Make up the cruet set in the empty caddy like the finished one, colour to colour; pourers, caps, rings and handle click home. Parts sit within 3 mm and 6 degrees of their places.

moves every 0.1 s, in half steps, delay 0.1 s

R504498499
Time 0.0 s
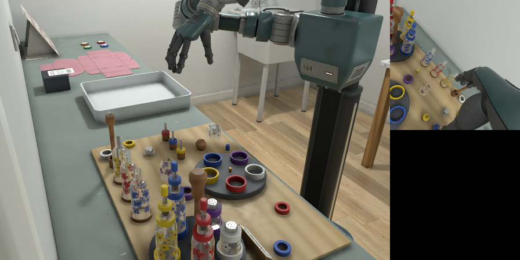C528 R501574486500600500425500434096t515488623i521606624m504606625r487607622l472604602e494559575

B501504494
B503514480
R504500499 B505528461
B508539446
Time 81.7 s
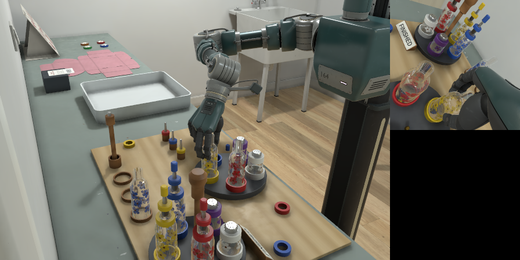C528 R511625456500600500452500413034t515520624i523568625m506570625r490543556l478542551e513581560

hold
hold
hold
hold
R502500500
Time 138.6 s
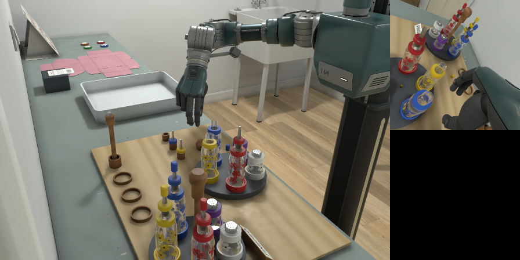C528 R501611478500600500476500403045t515517625i524577625m506577625r491540566l479539560e518577582

R459570546
R472574535e514516524
R482570523
R492556512
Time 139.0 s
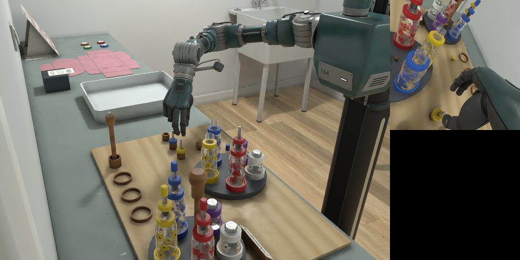C528 R492626489500600500476500403045t515517625i524577625m506577625r491540566l479539560e522581590

R499544504
R502528502
hold
R502500500
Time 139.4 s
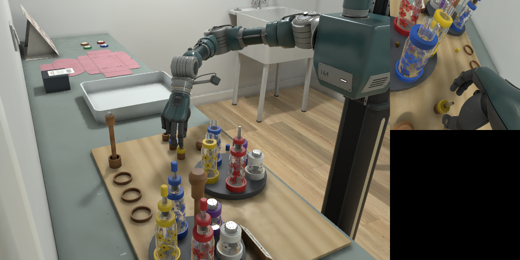C528 R490636490500600500476500403045t515517625i524577625m506577625r491540566l479539560e523584591

hold
hold
R500520500t500507500i500495500m500496500
R500538500
R502542500m500496500
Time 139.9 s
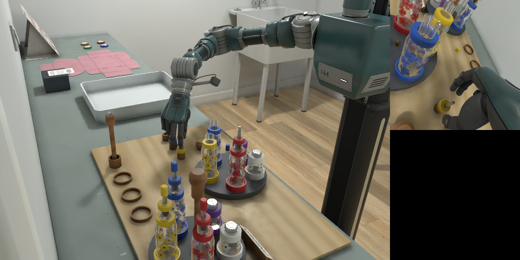C528 R490637490500600500476500403043t515518625i524576625m506576625r491540566l479539560e524585591

R502528498t500505500i500496500m500496500
R504516499t500504500i500496500m500496500
Rt500504500i500496500m500496500
Rt500505500i500496500m500496500
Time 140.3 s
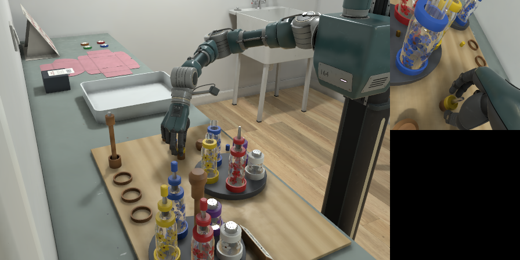C528 R490644490500600500476500403030t515525625i524570625m506571625r491540566l479539560e524587590

Rt500505500i500496500m500496500
Rt500502500i500496500m500496500
Rt500499499i500501500m500496500
Rt500506498i499498499m500499499
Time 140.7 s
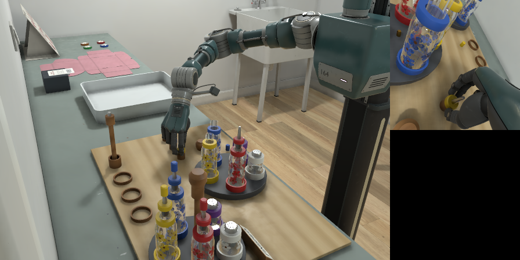C528 R490644490500600500476500403023t515528625i524566626m506566625r491540566l479539560e524587591

Rt501515496i499495498m500496498r500501498l500500498
R502496500t502519495i499492498m500495497r500500497
R502480498t502516496m500494498l500500497
R502462498r499500497
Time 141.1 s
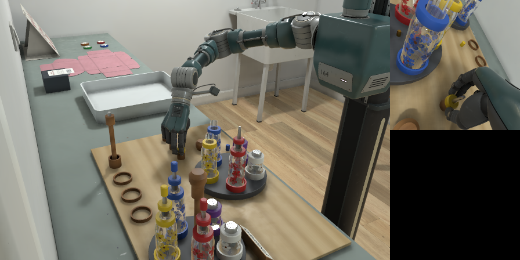C528 R490644491500600500476500403021t515530624i524566625m506566625r491540564l479540558e524587591

R505442493m500493498r500500497l501500498
R510430486t501517495i499491498r500500497l501501498
R518424473m500492497r500500497l501501498
R526424461t502518494i498490497l500500498e481474475
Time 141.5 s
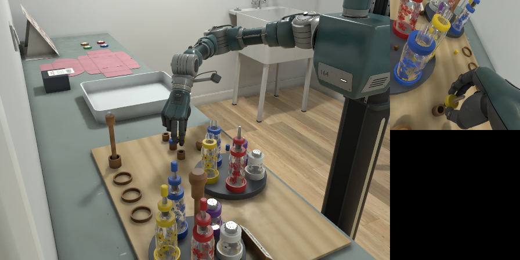C528 R491631489500600500476500403020t515531624i524566625m506566625r491540561l479540555e523584590

R534426449m500491497r500501497l500500498e478474465
R539434442l500500498e476478455
R542440436l500501498e477484449
R543444434e476480441
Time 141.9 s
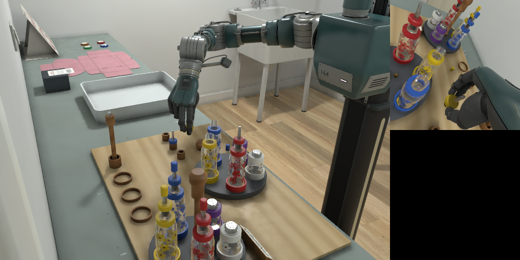C528 R498616478500600500476500403020t515531624i524566625m506566625r491541558l479540553e519579583

R545448431t502519494r499501499l500501499
R545452431i499490497m499491496
R540460438t502520493i499489497r499501499l500501499
R533472447r500501499
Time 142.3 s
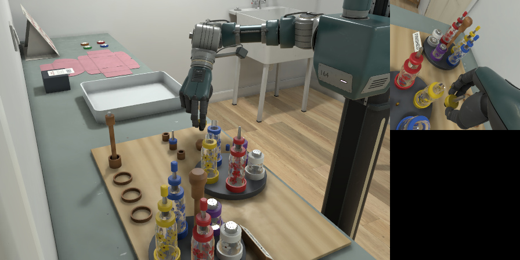C528 R507605463500600500476500403020t515531624i524566625m506565625r490542557l478541552e514575570

R524488463r500502499
R518502477
R510506488
R505504495
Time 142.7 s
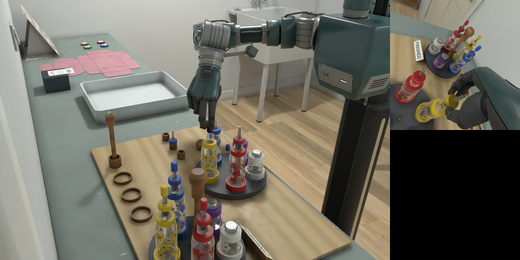C528 R511604456500600500476500403020t515531624i524566625m505565625r490543556l478542551e512573561

hold
R504500499
hold
R502502502
R502508502
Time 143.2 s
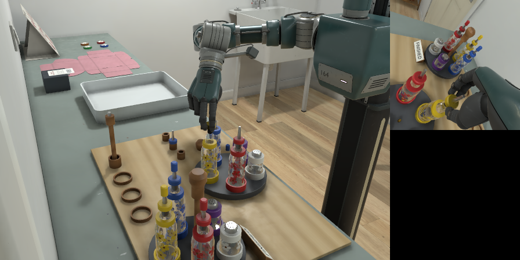C528 R511604456500600500476500403020t515531624i524566625m505565625r490543556l478542551e512574561

R502510502
R504510501
R504512499
R502512500
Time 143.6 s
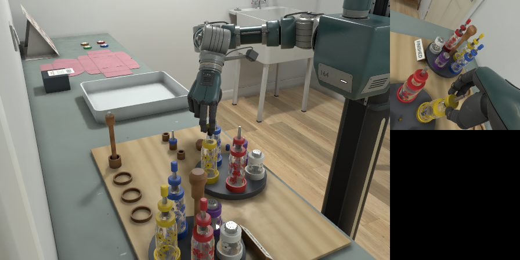C528 R511606457500600500476500403020t515531624i524566625m505565625r490543556l478542551e512575561

R502512500
R502510500
R504510499
R504510499
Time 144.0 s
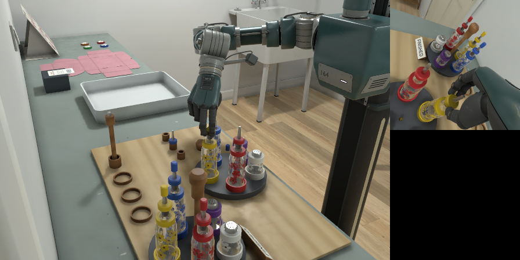C528 R511609457500600500476500403020t515531624i524566625m505565625r490543556l478542551e512576562

R502512500
R502512498
R502498500
hold
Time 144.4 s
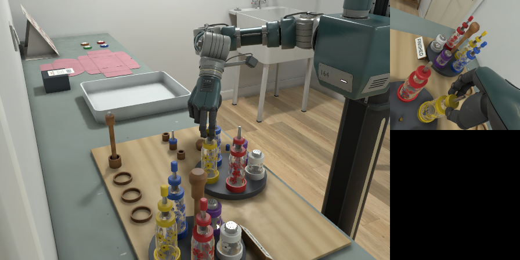C528 R511610457500600499476499403020t515530624i524565625m505565624r490543556l478542551e513577562

hold
R504500499
hold
hold
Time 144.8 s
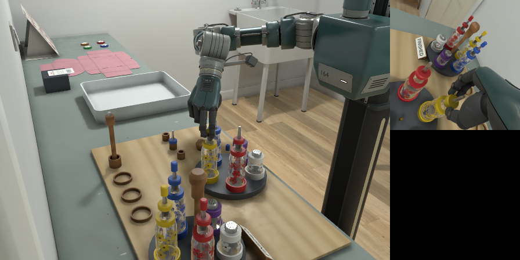C528 R511610457500600500476500403020t515531624i524565625m505565624r490543556l478542551e512577562

R502498498t501515496i498491498m500494498
Rt500505499i499497499m500498499
R502496500t500499500i500501500m500501500
R504494499t500499500m500501500
R504486499t500499500i500502500m500502500
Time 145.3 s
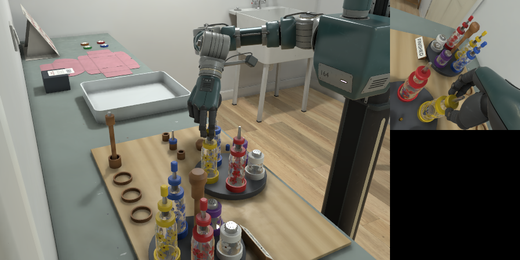C528 R511610457500600500476500403022t515529624i524566625m505566625r490543556l478542551e512577562

R504478497
R502476498i500501500
R501480496
R501488496
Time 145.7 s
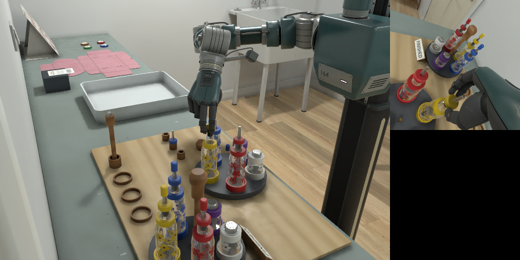C528 R511606457500600500476500403025t515528624i524568625m505568625r490543556l478542551e512575561

hold
hold
Ri500499500
Rt500503500i499497500m501499501r500497510l501497509
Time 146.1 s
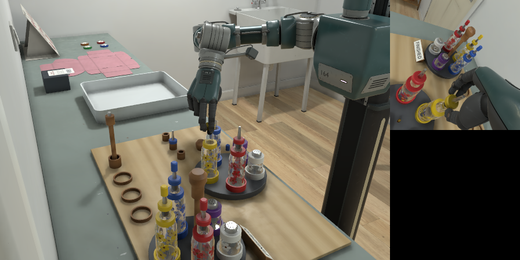C528 R511604456500600500476500403025t515528624i524568625m505568625r490543556l478542551e512574561

Rt500505500i499495500m501497501
Ri500495500m501496501
Rt501502500i500499500m500499500
Rt501510497i499496499m500497498l500500499
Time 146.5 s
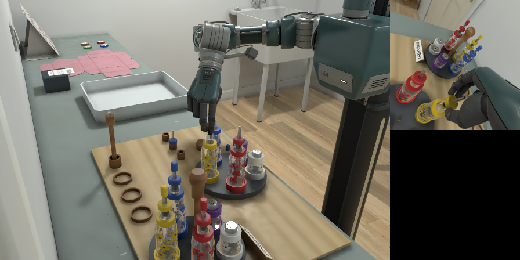C528 R511604456500600500476500403023t514528625i524566626m507566626r490540565l479539560e512574561

Rt502518494i498493497m499493496r500500497l500500497
Rt502523492i498489497m499490496l501500497
Ri499488496
Rr500500497l501501497
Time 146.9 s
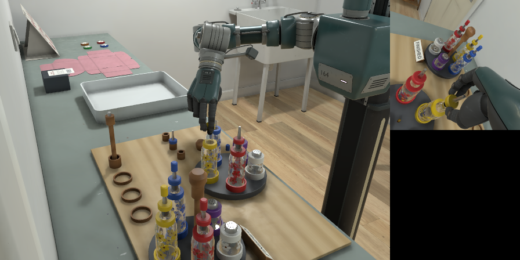C528 R511604456500600500476500403020t515531624i524566626m506566625r490540563l479539557e512574561

hold
Rr500500497
Rr500501497l500500498
R505500503494500503500
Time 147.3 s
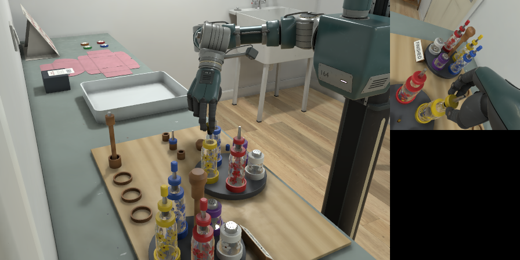C528 R511604456500600500476500403020t514531624i525566625m505566625r490540560l479540554e512574561

R505502507489500506500r500501497l500500498
R505506507
R504510501
R504512497r500501499l500501499
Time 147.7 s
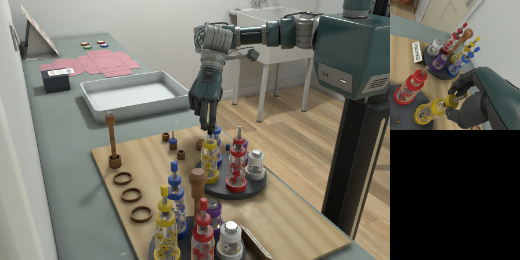C528 R511605457497600495476494403020t514531624i525566625m505566625r490541557l479540552e513576564

R502512498
R502510500
R502510500i497488497r499501499l500501499
R504510499
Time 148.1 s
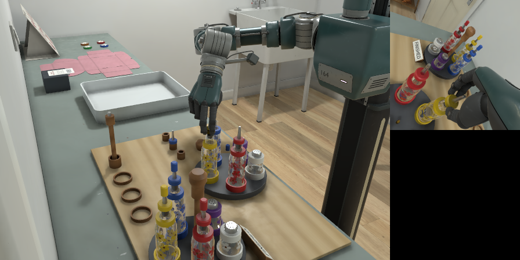C528 R511608457497600495476495403020t514531624i525566625m505566625r490542557l478541551e513577564

R504512499
R504512499
R502512500
R502500500
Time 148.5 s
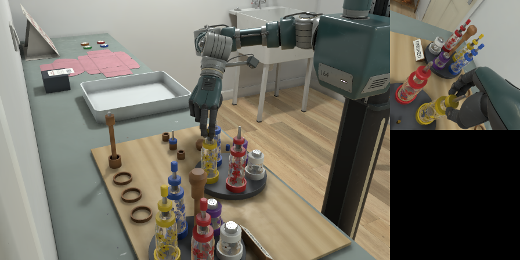C528 R511610457497600495476494403020t514531624i523566626m505566625r490543556l478542551e513578564

R502498500
hold
hold
hold
hold
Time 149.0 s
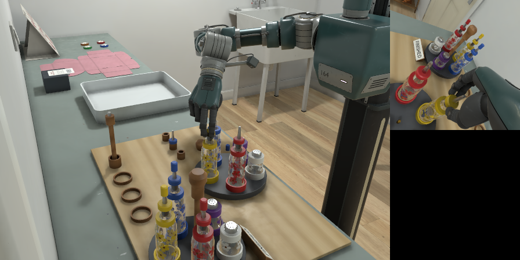C528 R511610457497600495476495403020t514531624i523566626m505566625r490543556l478542551e513578564

Rt502516495i499491497m501493497
R502496500t501505498i500497499m500498499
Rt500499500i500501500m500501500
R502494500t500499500m499501500
R504486499t500499500i499502500m500502500
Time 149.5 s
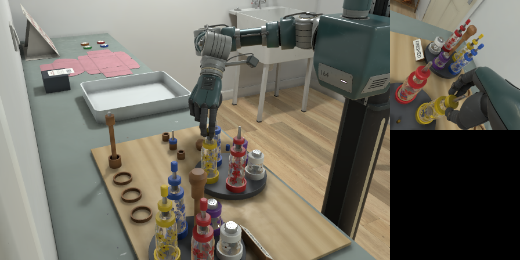C528 R511609457497600495476495403023t514529624i524567626m505567625r490543556l478542551e513578564

R504478497t500498500i500502500m500502500
R503478495t500497500i500504500m500504500
R501482494t500497500m500503500
R501488494t500497500i500501500m500501500r500500503l500498504
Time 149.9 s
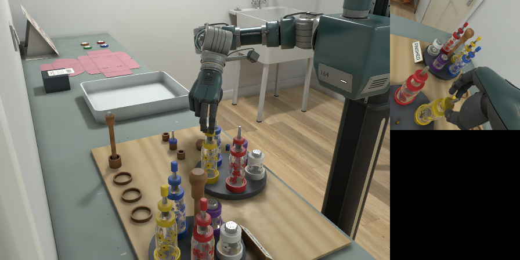C528 R511605457497600495476495403029t514527624i524570626m505570625r490543556l478542551e513577564

Rm501499500r500499504l500499503
Rt501498500r500498507l501498506
Ri500499500r500499504l501499503
Rt501503500i500496500m500498500r500499506l501499505
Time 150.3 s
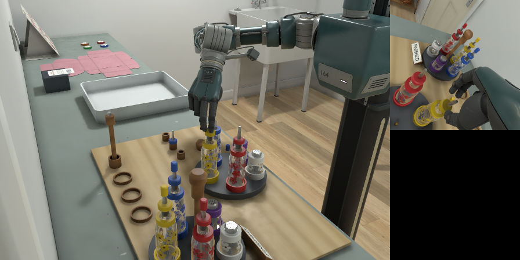C528 R511604456497600495476495403031t515524624i523571626m506570625r490541561l478540555e512576563

Rt500505500i500494500m500495500
R502502500i500494500
R502504500t500504500i500494500m500495500
R504504499t500504500i500494500m500495500
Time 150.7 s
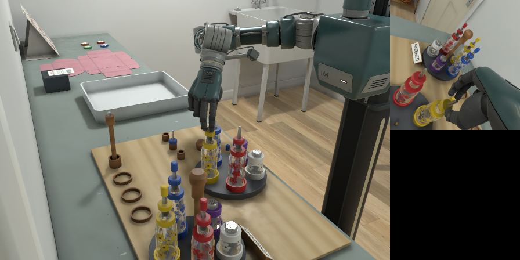C528 R511605456497600495476495403022t515529624i523565626m506566625r490541566l479539559e513576563

R504502499t500504500i500494499
R504502499t500504500i500493499m500495500
R502502500t500504500i500494500m500495500
R502504500t500504500m500495500
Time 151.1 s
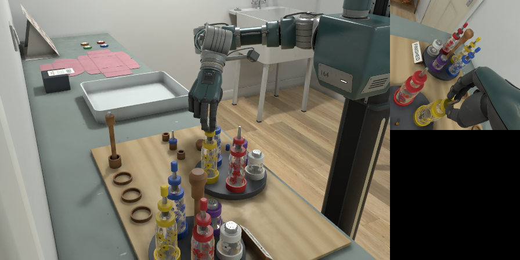C528 R511605456497600495476495403011t515533624i524557625m506560625r490541566l479539559e513577563

Rt500504500i500495500m500495500
R502504500t500505500i500495500m500495500
R504510499t500503500m500495500
R504518499t500501499i500498499m500500499
